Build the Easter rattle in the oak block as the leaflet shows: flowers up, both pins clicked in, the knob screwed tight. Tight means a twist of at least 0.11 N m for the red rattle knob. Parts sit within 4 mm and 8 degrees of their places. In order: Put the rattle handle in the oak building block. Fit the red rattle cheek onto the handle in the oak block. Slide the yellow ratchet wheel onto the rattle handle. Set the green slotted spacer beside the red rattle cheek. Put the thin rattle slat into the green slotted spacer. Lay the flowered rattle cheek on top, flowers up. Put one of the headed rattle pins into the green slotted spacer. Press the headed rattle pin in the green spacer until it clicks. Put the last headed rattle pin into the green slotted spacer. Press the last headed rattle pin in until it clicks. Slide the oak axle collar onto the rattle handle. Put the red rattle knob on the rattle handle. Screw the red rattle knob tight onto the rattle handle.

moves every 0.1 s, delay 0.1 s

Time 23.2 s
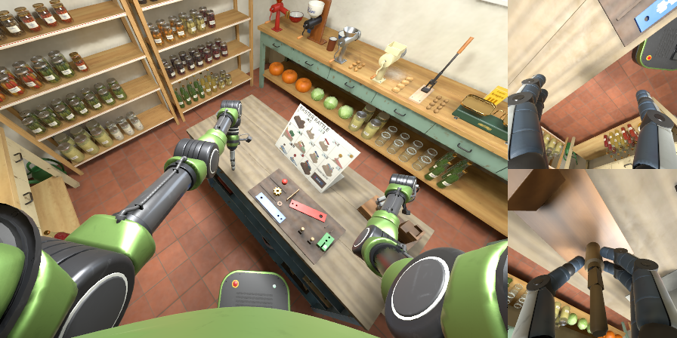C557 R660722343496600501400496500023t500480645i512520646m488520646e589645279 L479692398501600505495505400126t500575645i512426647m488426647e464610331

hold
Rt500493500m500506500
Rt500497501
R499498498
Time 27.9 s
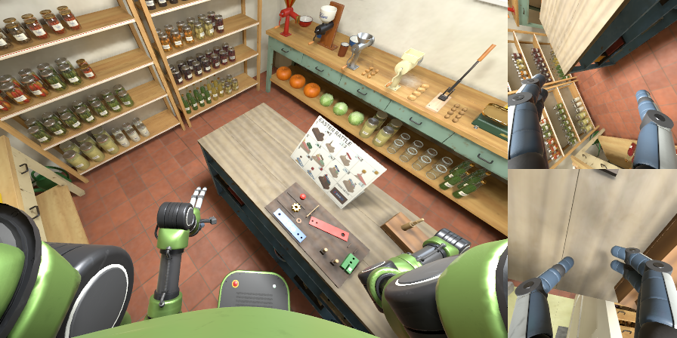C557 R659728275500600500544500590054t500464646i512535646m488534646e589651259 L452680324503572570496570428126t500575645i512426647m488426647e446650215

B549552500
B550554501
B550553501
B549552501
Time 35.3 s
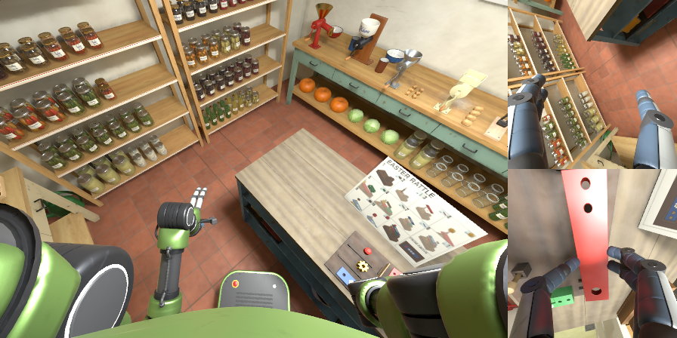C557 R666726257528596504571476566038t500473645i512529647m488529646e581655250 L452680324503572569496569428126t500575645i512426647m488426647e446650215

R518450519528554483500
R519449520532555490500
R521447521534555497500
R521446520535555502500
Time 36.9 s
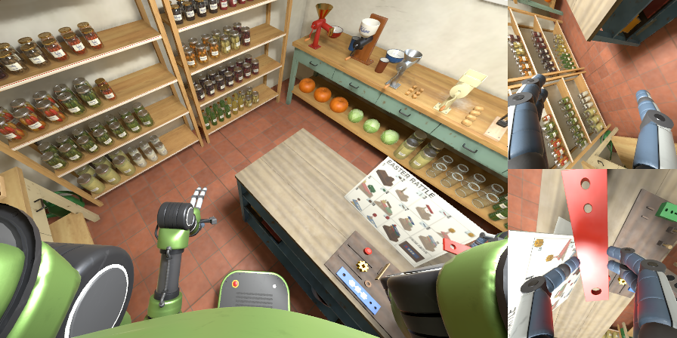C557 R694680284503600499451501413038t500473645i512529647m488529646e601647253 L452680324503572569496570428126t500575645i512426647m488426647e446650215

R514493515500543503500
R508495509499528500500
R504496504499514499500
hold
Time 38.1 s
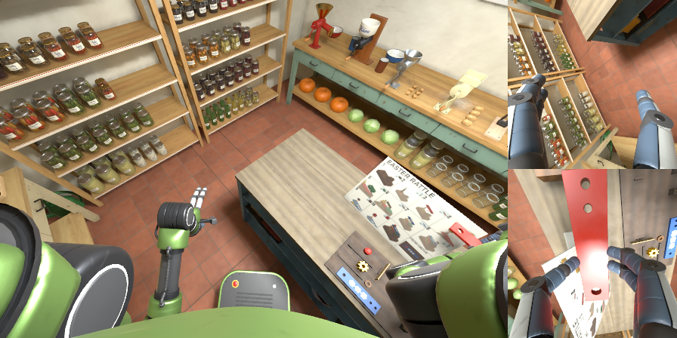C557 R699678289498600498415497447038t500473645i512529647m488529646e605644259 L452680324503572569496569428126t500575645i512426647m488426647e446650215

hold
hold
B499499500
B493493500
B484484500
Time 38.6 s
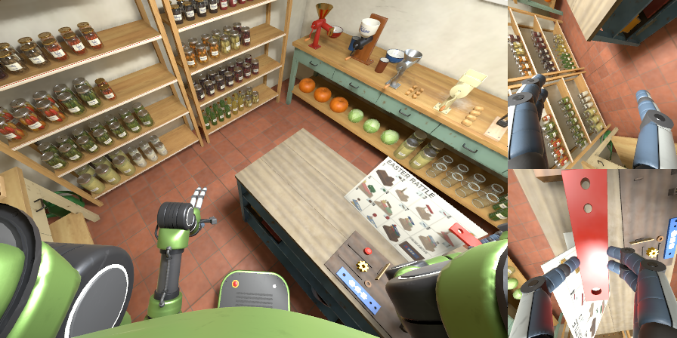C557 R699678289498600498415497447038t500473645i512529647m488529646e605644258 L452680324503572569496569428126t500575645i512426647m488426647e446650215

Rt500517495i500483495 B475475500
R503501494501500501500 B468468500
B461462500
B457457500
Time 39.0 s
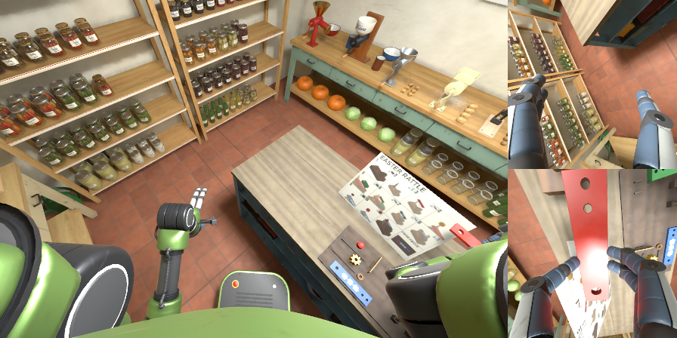C557 R700678288498600498415498447038t500473645i512528646m488529646e606644256 L453680322504572569496569428126t500575645i512426647m488426647e448650212

B454454500
B453453500
B453454500
B455456500
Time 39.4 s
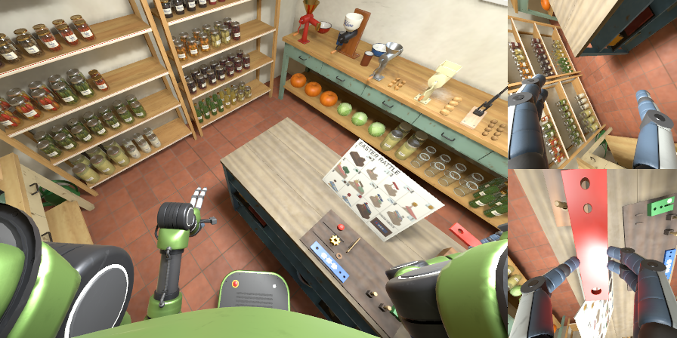C557 R699679289497600499415497447038t500473645i512528646m488528646e605644259 L452680324503572569496570428126t500575645i512426647m488426647e446650215

B458459500
B463463500
B470469500
B477477500
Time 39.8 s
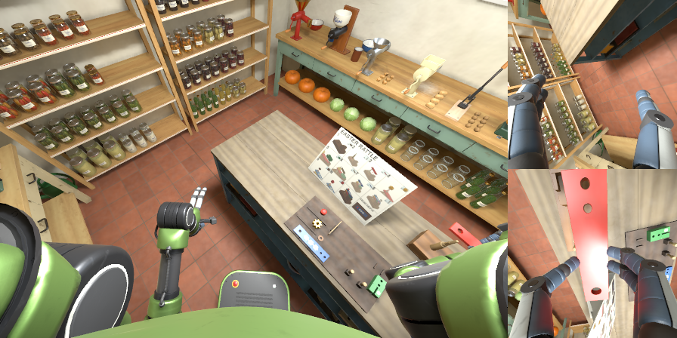C557 R699679290497600499415497447038t500473645i512528646m488528646e604644260 L451680324503572570496570428126t500575645i512426647m488426647e445650216

B486486500
B494494500
hold
hold
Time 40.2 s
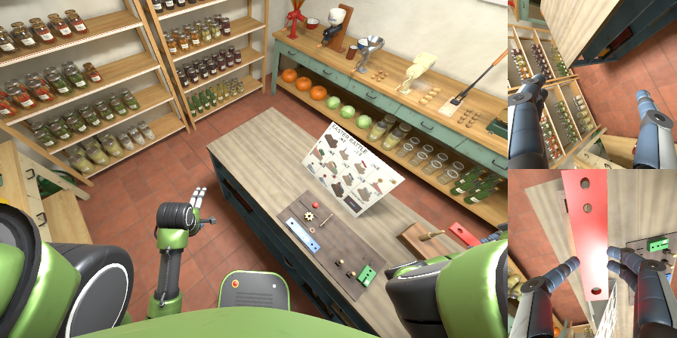C557 R698679290497600499415497447038t500473645i512528646m488528646e603645260 L451680325503572570496570428126t500575645i512426647m488426647e445650216

hold
hold
hold
hold
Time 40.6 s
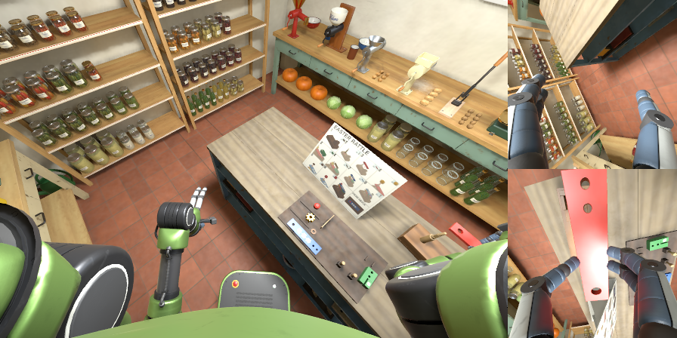C557 R699678289498600498415497447038t500473645i512528646m488528646e606644258 L452680324503572569496569428126t500575645i512426647m488426647e447650214

hold
hold
hold
hold
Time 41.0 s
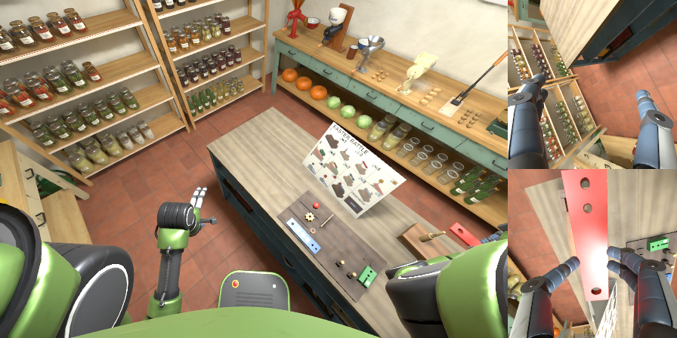C557 R699679289497600499415497447038t500473645i512528646m488528646e604644259 L452680324503572569496570428126t500575645i512426647m488426647e446650215

hold
hold
R499505499
R499513499
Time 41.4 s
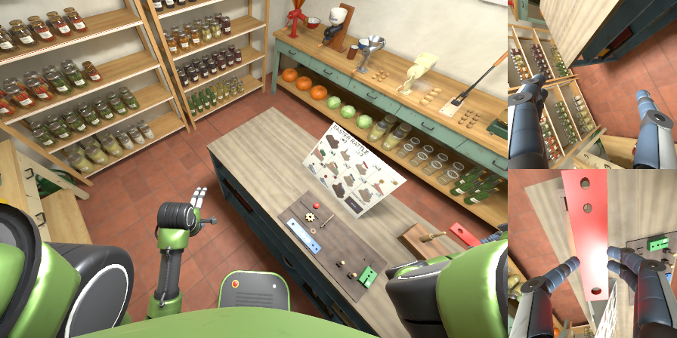C557 R699679289498600499415497447038t500473645i512528646m488528646e605644258 L452680324503572569496569428126t500575645i512426647m488426647e446650215

R499532500
R499546501
R499545500
R499534500
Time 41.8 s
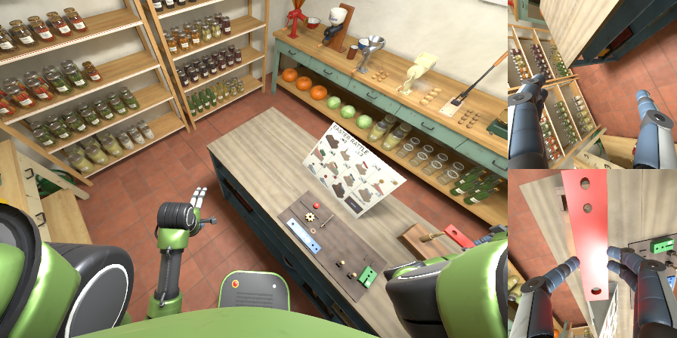C557 R699687290497600499415497447038t500473645i512528646m488528646e604645258 L452680324503572569496569428126t500575645i512426647m488426647e446650215

R499518499
hold
R499501499
hold
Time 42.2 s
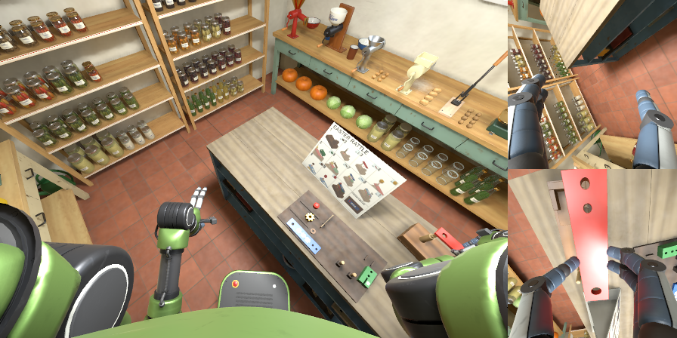C557 R699696290497600499415497447038t500473645i512528646m488528646e602646258 L452680324503572569496569428126t500575645i512426647m488426647e446650215

hold
Rt500516496i500483495m500483495
hold
hold
hold
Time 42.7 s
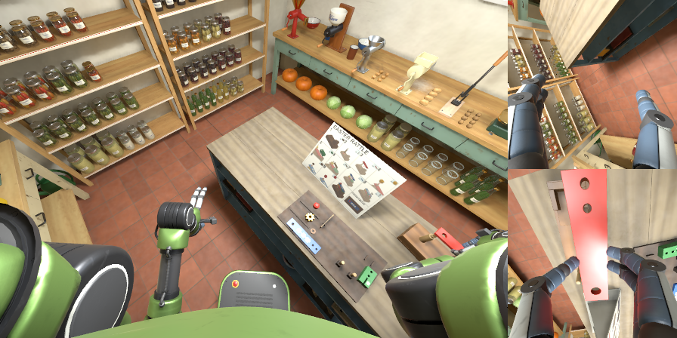C557 R699696290497600499415497447038t500472645i512528646m488528646e603646258 L452680324503572569496569428126t500575645i512426647m488426647e446650215

Rt500518495m500485496
R500498499
hold
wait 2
R502498501
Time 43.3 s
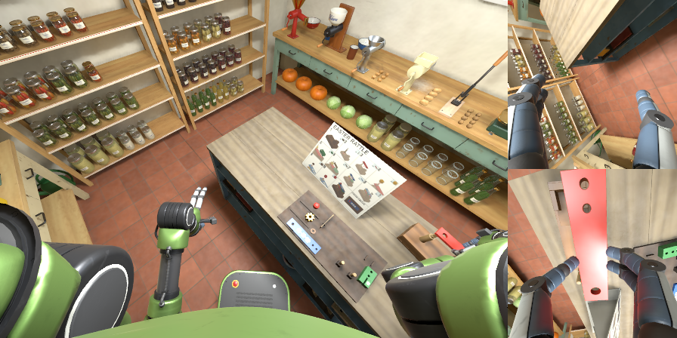C557 R700696290497600499415497447038t500472645i512527646m488527646e603645258 L452680324503572569496569428126t500575645i512426647m488426647e446650215

R507497504
R515497509
R521499512
R517502511
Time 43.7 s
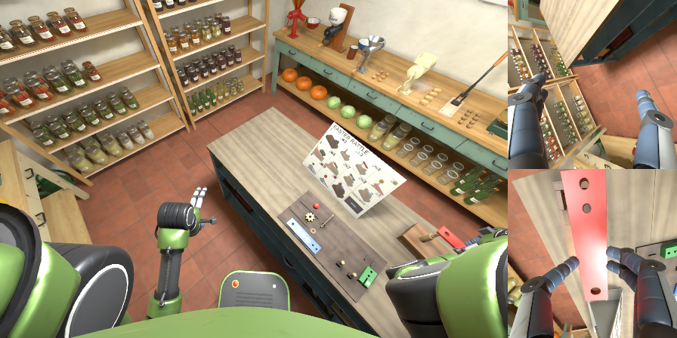C557 R703696291497600499415497447038t500472645i512527646m488527646e605644259 L452680324503572569496569428126t500575645i512426647m488426647e446650215

R511503507
hold
R500500500
hold
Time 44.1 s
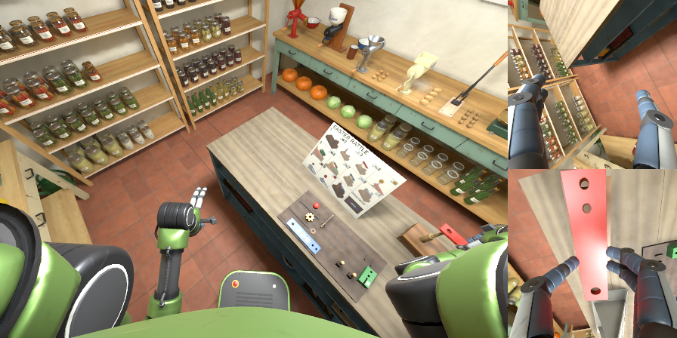C557 R706697294497600498415497447038t500472645i512527646m488527646e610640261 L452680324503572569496569428126t500575645i512426647m488426647e446650214

R499499499501501499500
R499499499
hold
hold
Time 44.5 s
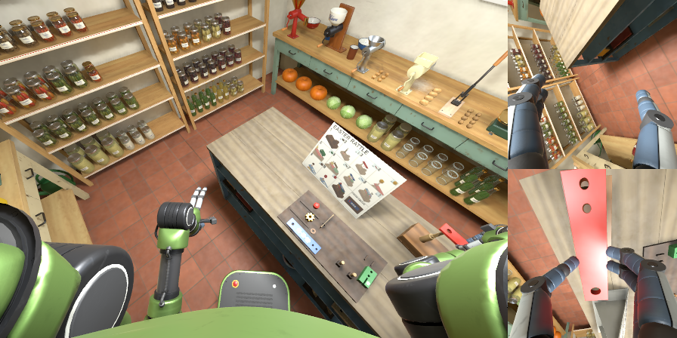C557 R707697294498600499415498447038t500472645i512527646m488527646e610641261 L452680324503572569496569428126t500575645i512426647m488426647e446650215

R499502499
R499507499
R498515499
R498521499
R499526499
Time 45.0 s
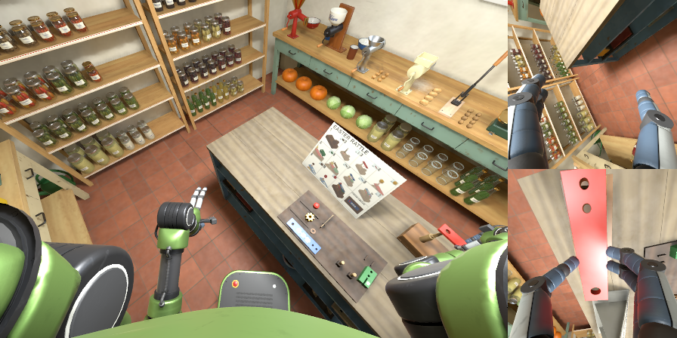C557 R707699294498600499415498447038t500472645i512527646m488527646e610641261 L452680324503572569496569428126t500575645i512426647m488426647e446650215

R499527499
R499523499
R499518499
R499510499
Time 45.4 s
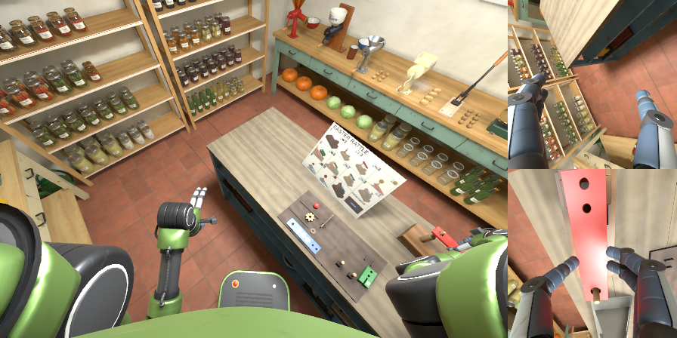C557 R707708294498600499415498447038t500472645i512527646m488527646e610640261 L452680324503572569496569428126t500575645i512426647m488426647e446650215

hold
hold
hold
hold
hold
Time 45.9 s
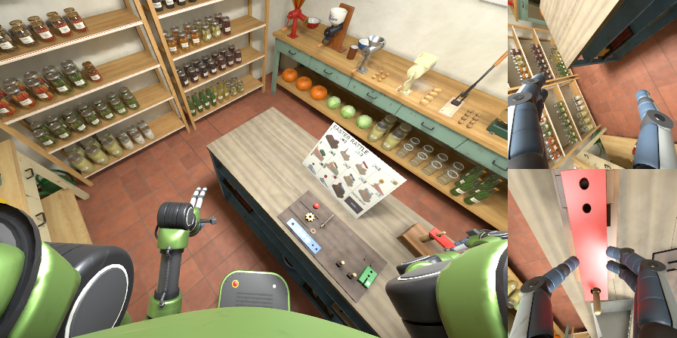C557 R707711294498600499415498447038t500472645i512527646m488527646e611640261 L452680324503572569496569428126t500575645i512426647m488426647e446650215

hold
R498500499
R498501500499500500500
R498501500
R498501500
R499501499
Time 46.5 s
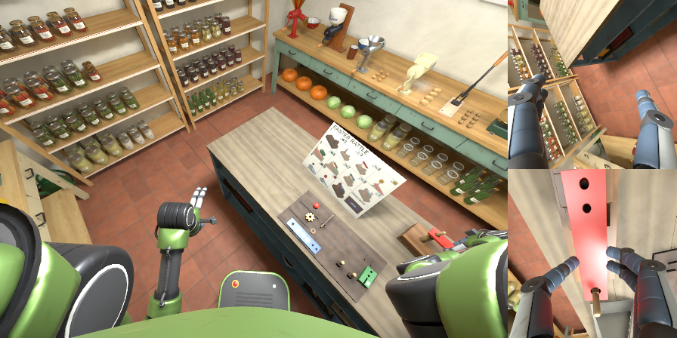C557 R706712294498600498415497447038t500472645i512527646m488527646e611640261 L452680324503572569496569428126t500575645i512426647m488426647e446650215

R499502499
R499502499
R499502499
R499503499
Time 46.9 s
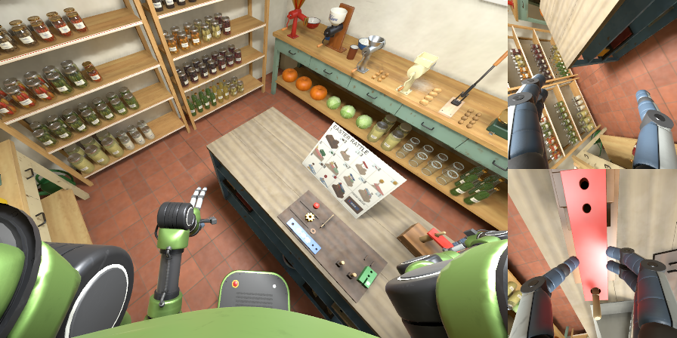C557 R706713294498600498415497447038t500472645i512527646m488527646e611640261 L452680324503572569496569428126t500575645i512426647m488426647e446650215

R499503500
R498502500
R498502500
R498502499
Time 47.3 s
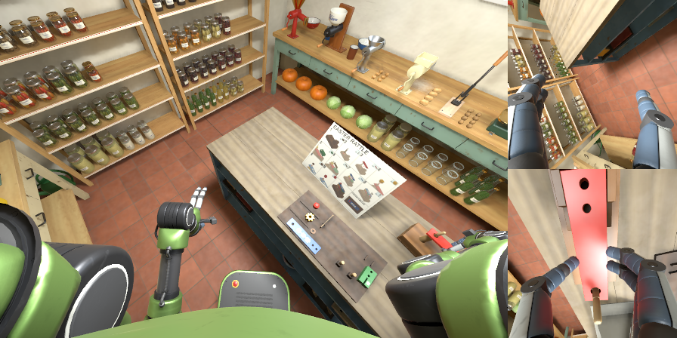C557 R706714294498600498415497447038t500472645i512527646m488527646e611639261 L452680324503572569496569428126t500575645i512426647m488426647e446650215

R499504499
R499505499
R499505499
R499504499
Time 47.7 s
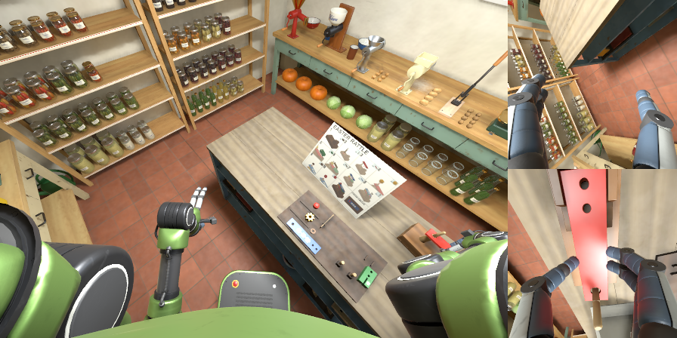C557 R706716294498600498415497447038t500472645i512527646m488527646e612639262 L452680324503572569496569428126t500575645i512426647m488426647e446650215

R499502499
hold
R499499499
hold
hold
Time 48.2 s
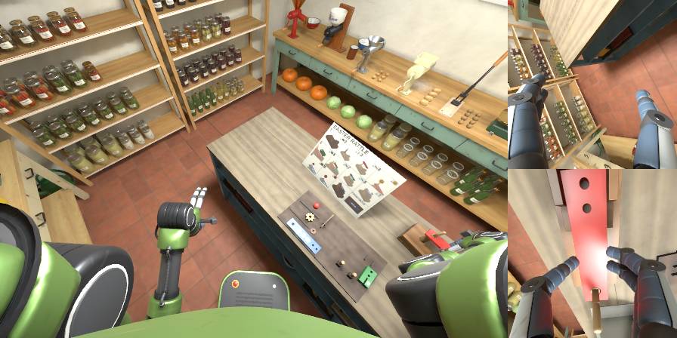C557 R707716294498600499415498447038t500472645i512527646m488527646e612639262 L452680324503572569496570428126t500575645i512426647m488426647e446650215

hold
hold
hold
Rt500510497i500492498m500493498
Rt500501500i500500501m500499500
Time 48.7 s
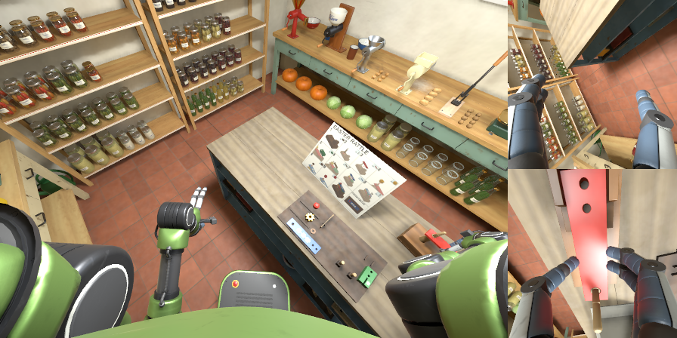C557 R706716294498600498415497447038t500472645i512527646m488527646e612639262 L452680324503572569496569428126t500575645i512426647m488426647e446650215

R499499499t500498500i500501500m500501500
Rt500497500i500503500m500503500
Rt500496500i500503500m500503500
Rt500495500i500505500m500505500
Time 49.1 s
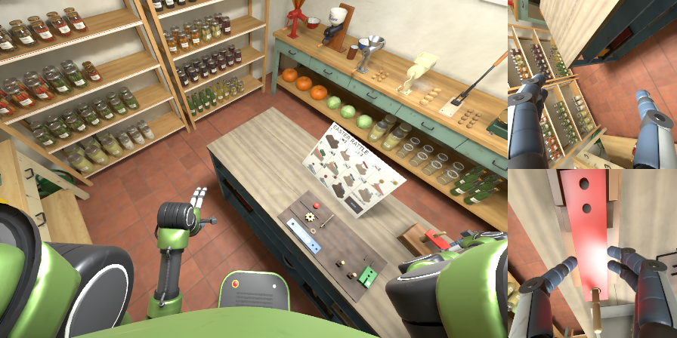C557 R706716294498600498415497447044t500469645i512530646m488530646e612639262 L452680324503572569496569428126t500575645i512426647m488426647e446650215

hold
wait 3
R499498499
hold
R498497499
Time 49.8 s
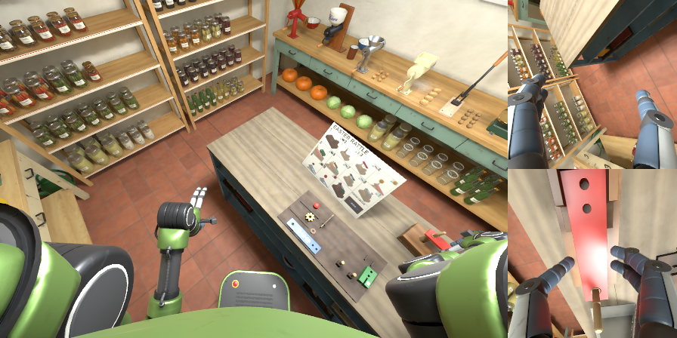C557 R706716294498600498415497447052t500465645i512534646m488534646e612639262 L452680324503572569496569428126t500575645i512426647m488426647e446650215

R498495500
R495485501500496500500
R489471503500489500500
R480457506500479499500
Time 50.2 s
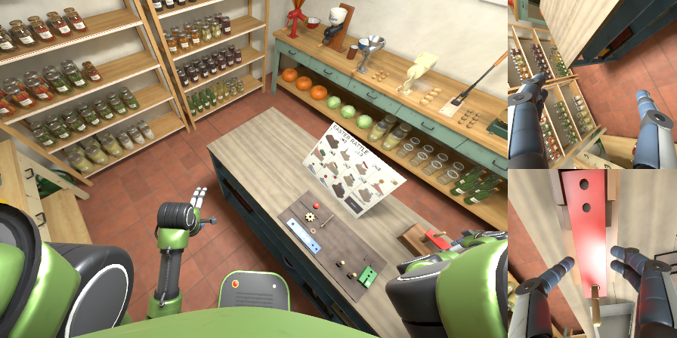C557 R706714294498600498416497446052t500465645i512534646m488534646e611640261 L452680324503572569496569428126t500575645i512426647m488426647e446650215

R470446509501467499500
R460450512501457498500
R452462514501448497500
R447481516500443495500
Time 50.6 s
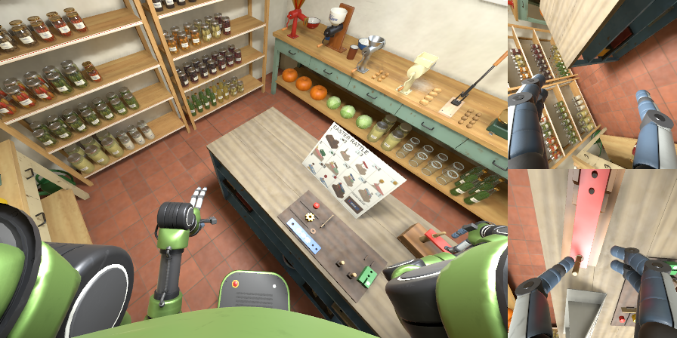C557 R696698297501600498441499419052t500465645i512534646m488534646e604645259 L452680324503572569496569428126t500575645i512426647m488426647e446650215

R445496518500439493500
R444507518500438491500
R443513518500437489500
R442515518499437487500
